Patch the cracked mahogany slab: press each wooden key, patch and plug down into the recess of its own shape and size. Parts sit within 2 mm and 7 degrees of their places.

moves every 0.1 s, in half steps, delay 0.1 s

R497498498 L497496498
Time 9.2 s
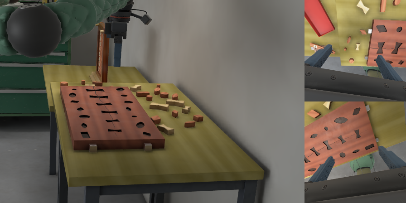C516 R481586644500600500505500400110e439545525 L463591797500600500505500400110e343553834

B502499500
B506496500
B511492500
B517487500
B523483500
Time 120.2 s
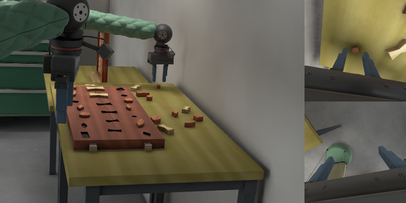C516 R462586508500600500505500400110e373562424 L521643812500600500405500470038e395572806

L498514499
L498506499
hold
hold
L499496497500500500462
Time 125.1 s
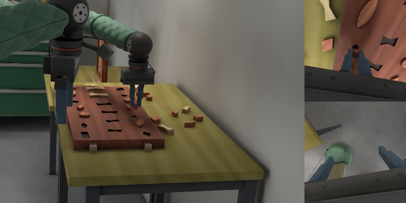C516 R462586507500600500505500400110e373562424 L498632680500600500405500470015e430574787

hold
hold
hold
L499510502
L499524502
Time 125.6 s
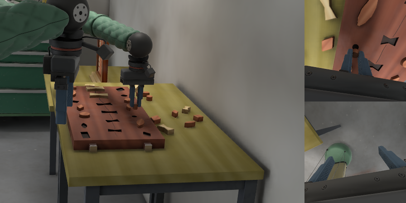C516 R462586507500600500505500400110e373562424 L497633680500600500405500470015e430574787

L497530501
L497526501
L497522501
L499518502
L499520502e504508498
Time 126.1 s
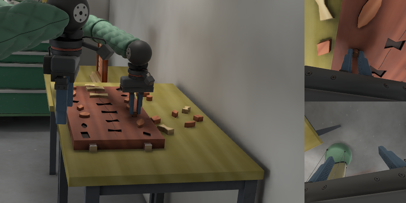C516 R462586507500600500505500400110e373562424 L497640680500600500405500470015e430577787

L499528502e504510498
L499536502e505516496
L499540502e506520494
L501530503e505512496
hold
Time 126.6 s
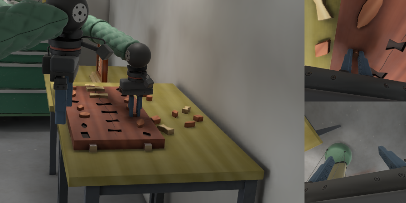C516 R462586507500600500505500400110e373562424 L497641680500600500405500470015e430577786

hold
hold
L499514502
L499500502
L499496502
hold
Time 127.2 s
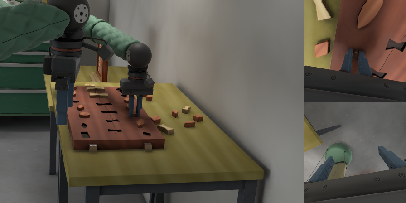C516 R463586508500600500505500400110e374562424 L497641680499600500405499470015e430577786

hold
hold
L499498502
L499500502498498499513
L499502502
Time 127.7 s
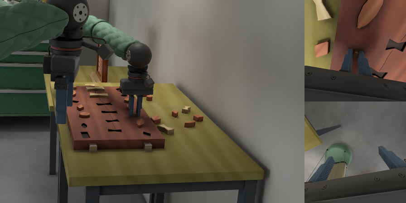C516 R462586507500600500505500400110e373562424 L497641680500600500405500470015e430577786

hold
hold
L499496502
L499486502
L499472502
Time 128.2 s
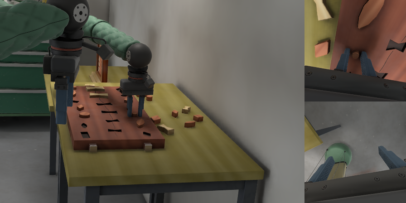C516 R462586507500600500505500400110e373562424 L497641680500600500405500469028e430577787

L500456504
L507446511500500500515
L532460532500498500500
L559484554500494500500e499492502
L575498571500490500500e499492502
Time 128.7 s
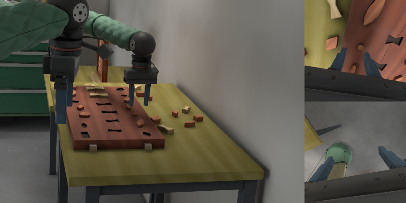C516 R462586507500600500505500400110e373562424 L502632684500600500405500468043e429574787

L578498573501486498500
L575498571501486498500
L573498570500486500500
L572500571500486500500
L571502569501484498500
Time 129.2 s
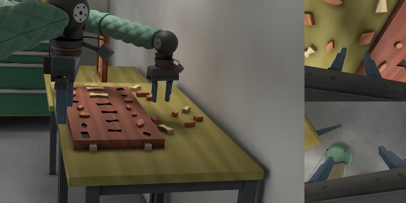C516 R462586507500600500505500400110e373562424 L522632702499600500410499457043e429573788

L561506558501486498500e521502484
L549508547501486498500e517504487
L531510530501490498500e517504487
L515510518501494498500
L505504507
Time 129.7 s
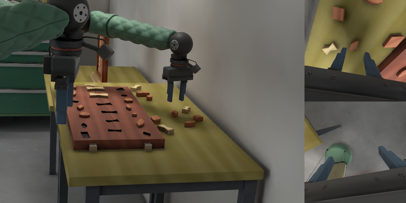C516 R462586507500600500505500400110e372562424 L535635714500600500415500447043e431573786

L498502503498498499500
hold
L498498503500500500500
L499500502
L497512501
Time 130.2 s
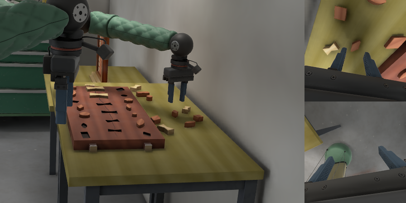C516 R462586507500600500505500400110e372562424 L536635715500600500415500447043e431573786

L497528501
L496538502
L498542503
L499536502
L497526501
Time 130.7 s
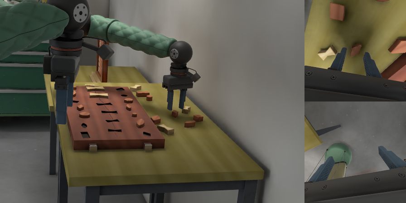C516 R462586507500600500505500400110e372562424 L536644715500600500415500447043e431577786

L497514501
L497508501
hold
hold
L499498502500500500460
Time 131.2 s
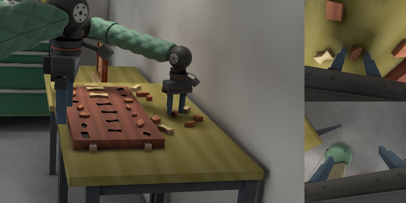C516 R462586507500600500505500400110e372562424 L536647714500600500415500447043e431579785

L499498502500500500460
L497498501500500500460
L497498501500500500466
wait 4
L499484502
L497468501
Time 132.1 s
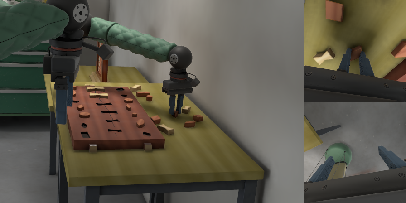C516 R462586507500600500505500400110e372562424 L536647714500600500415500447021e431579785

L493448489500496500500e510478494
L486436471500492500500
L480430447500490500500
L470436423500488500500
L465448404500486500500
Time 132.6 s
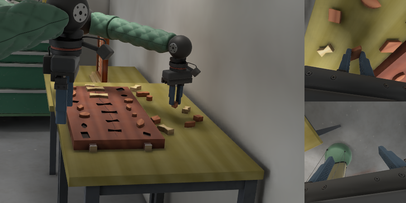C516 R462586507500600500505500400110e372562424 L533635709500600500418500443021e432574785

L463464396500484500500e541494466
L462480393500486500500e546494460
L460490389497486501500e549498454
L461496392497486501500
L461496392498484499500
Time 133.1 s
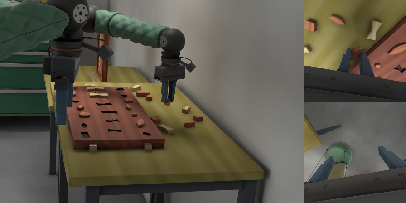C516 R462587507500600500505500400110e373562424 L525628682500600501426501433021e441571777

L459498391500486500500
L461498392500486500500
L462500393500486500500e553508436
L461504395500486500500e552508433
L466506411498486499500e545510438
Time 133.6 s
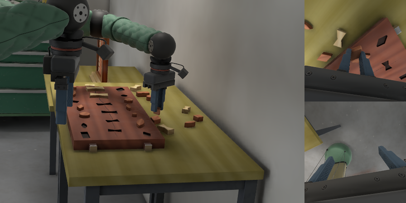C516 R462586507500600500505500400110e373562424 L515628654500600501435501424021e453573764

L471510430497486501500e535512451
L482506455497490501500e524508466
Re511500502 L489506475500494500500e518512473
L494502490e510512483
Le506506490
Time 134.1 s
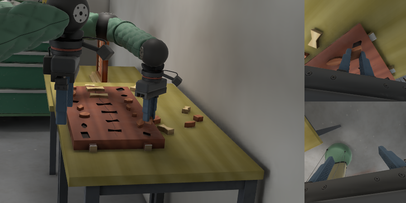C516 R462586507500600500505500400110e373562424 L509630637500600500443500418021e461575754

hold
hold
L498516503
L498532503
L498540503
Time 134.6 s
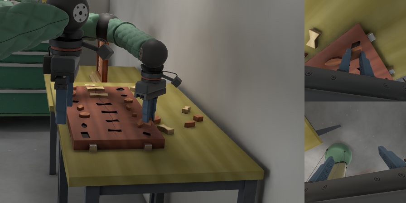C516 R462586507500600500505500400110e373562424 L509631637500600500443500418021e461575754

L499534502
L497526501
L497520501
L497520501
L498528503
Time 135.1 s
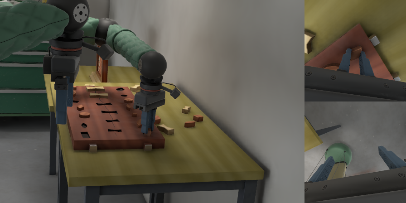C516 R462586507500600500505500400110e373562424 L509640637500600500443500418021e460580754

L498536503
L501540503
L499530502
hold
hold
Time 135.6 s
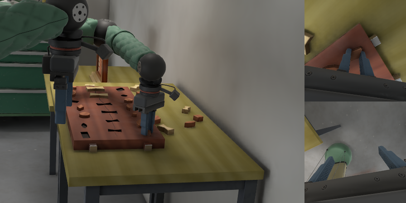C516 R462586507500600500505500400110e373561424 L509641637501600500443500418021e460581754

hold
L499514502e505504491
L499502502500500500513e505494496
L499498502e504498493
Le505500491
L497494501500500500500
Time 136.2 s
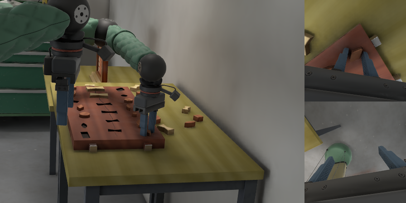C516 R463587507500600500505500400110e373562424 L509642637500600500443500418034e460581754

L495494501
L496482502
L499474502
L499470502
L497476501
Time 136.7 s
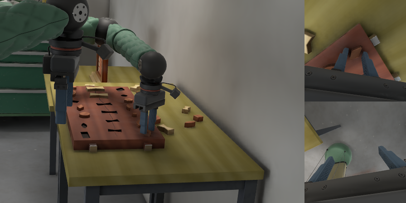C516 R462586507500600500505500400110e373562424 L509639637500600500443500418034e460579754

L497484501
hold
hold
L499498502500500500466
hold
